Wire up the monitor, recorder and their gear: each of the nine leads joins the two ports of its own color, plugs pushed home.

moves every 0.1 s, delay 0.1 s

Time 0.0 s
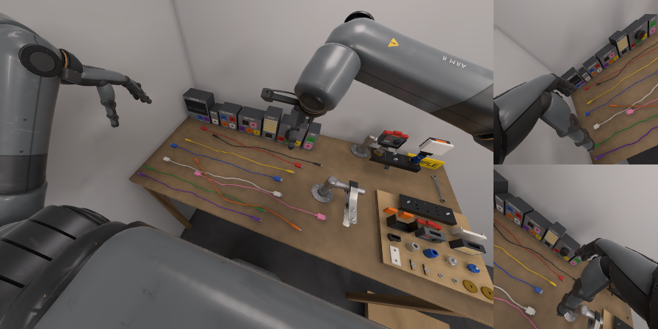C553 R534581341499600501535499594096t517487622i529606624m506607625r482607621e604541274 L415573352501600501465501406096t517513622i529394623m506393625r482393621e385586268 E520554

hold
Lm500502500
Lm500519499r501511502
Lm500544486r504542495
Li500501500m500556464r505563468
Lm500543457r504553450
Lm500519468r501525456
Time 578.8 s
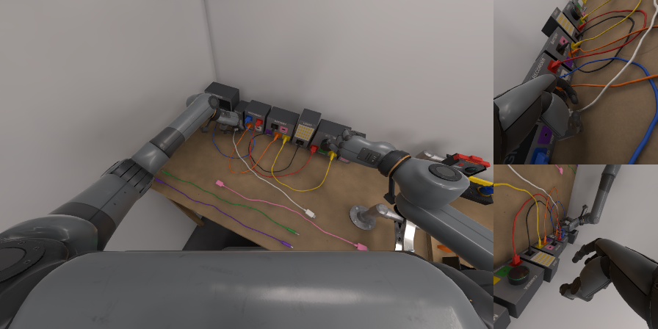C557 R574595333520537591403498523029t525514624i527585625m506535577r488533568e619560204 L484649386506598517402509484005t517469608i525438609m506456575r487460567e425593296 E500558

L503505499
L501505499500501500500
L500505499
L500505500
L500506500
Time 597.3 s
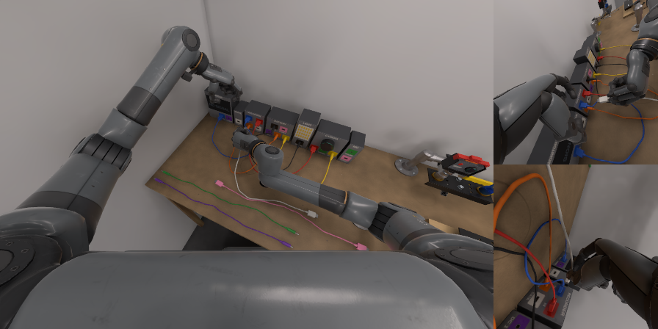C557 R496628369517537592402501518000t525543622i525560621m506535577r488533568e588605272 L481600383506600500403505476024t517482608i526426609m506457574r487460566e417578303 E500558

R464511535498519500500e432507524 L496493503
R474515532499515500500e444499520
R486519529500510500500e459495515 L500500500
R497521524500506500500
R503520518
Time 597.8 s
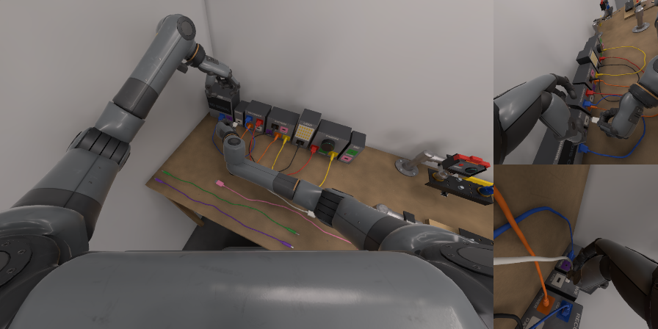C557 R484636386541538583410502544000t525543622i525560621m506535577r488533568e558608283 L479597384506600500403505476024t517482608i526426609m506456575r487460566e418575304 E500558

R504513511 L501501500
R502506505
R501502501
R501501500
hold
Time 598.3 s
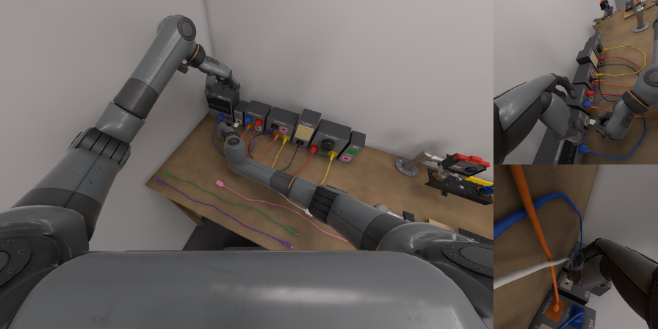C557 R485641390542539582411502545000t525543622i525560621m506535577r488533568e554607285 L479597385505600500403505476024t517482608i526426609m506456575r487460566e418575304 E500558

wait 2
R501500500500499500500
R501500501501498499500
R501501501502498498500
R501500501502498498500
R502500502
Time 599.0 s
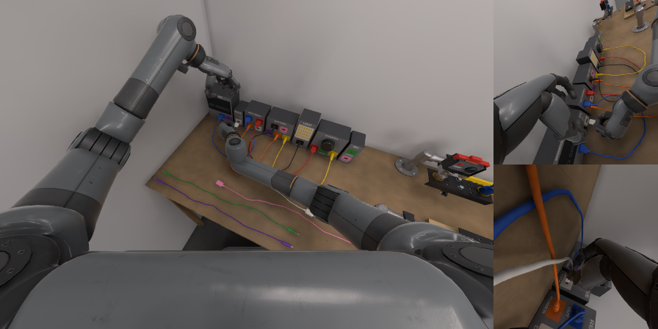C557 R485641390540537584410502543000t525543622i525560621m506535577r488533568e555606285 L479597385505600500403505476024t517482608i526426609m506456575r487460566e418575304 E500558

R502500503
R502500503
R502499503
R502500503
R502500504
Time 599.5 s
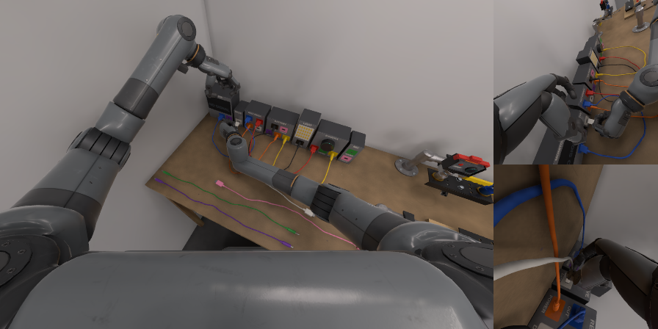C557 R486641392540536584409503542000t525543622i525560621m506535577r488533568e555606286 L479597385505600500403505476024t517482608i526426609m506456575r487460566e418575304 E500558

hold
R502501503500500499500t501502499
R501501500500500500500t501504499
Rt502506498
Rt502511497
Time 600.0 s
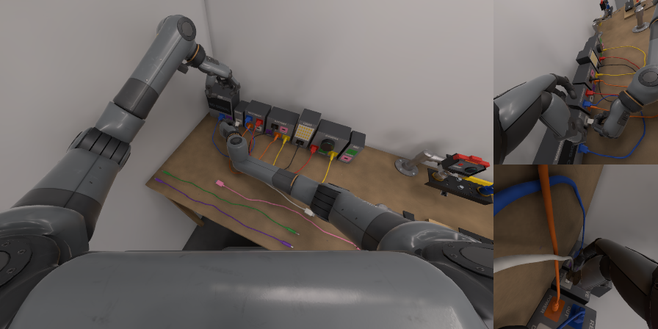C557 R486641392540536585409503542000t525541623i525558621m506535577r488533568e555606286 L479597385505600500403505476024t517482608i526426609m506456575r487460566e418575305 E500558

Rt501516495i499488494
Rt501520494
hold
R501500502500502499500
R501499505500505499500
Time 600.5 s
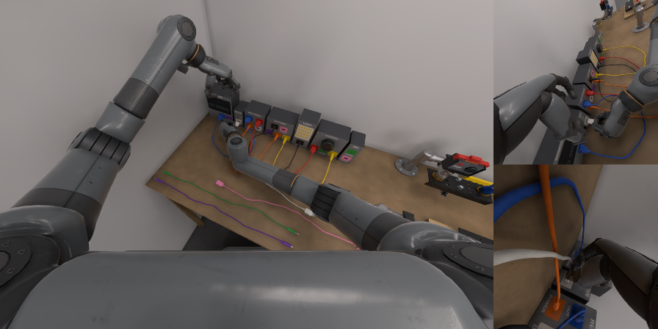C557 R486641392540536584409503542000t526542624i525558621m506535577r488533568e555606286 L479597385505600500403505476024t517482608i527426609m506456575r487460566e418575305 E500558

R501499507500507500500
R502500508501508500500t499503497
R504500509501507500500t499504494
R506500510t497502495
R508501510t498510492
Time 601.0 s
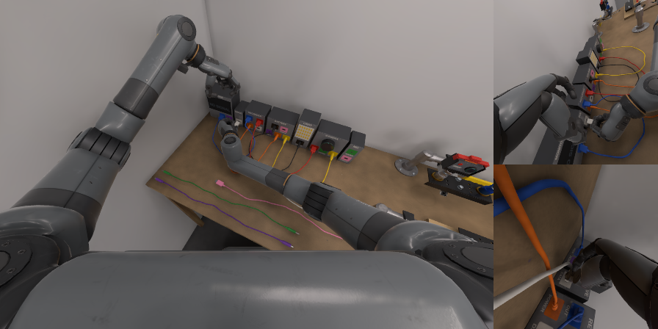C557 R486641393549535580414503551000t526539623i524556619m506535577r488533568e550605287 L480597385506600500403505476024t517482608i526426609m506456575r487460566e418575305 E500558

R509502510t498518491
R508502510i499493497
hold
R507503508
R506503506
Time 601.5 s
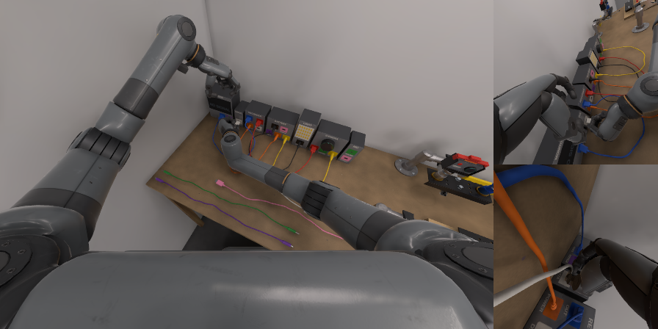C557 R486640395549536580414502551000t524536621i524552617m506535577r488533568e549605288 L480597385506600500403506476024t517482608i526426609m506456575r487460566e418575305 E500558

R505503504
R504503502
R503502501
R503502501
hold
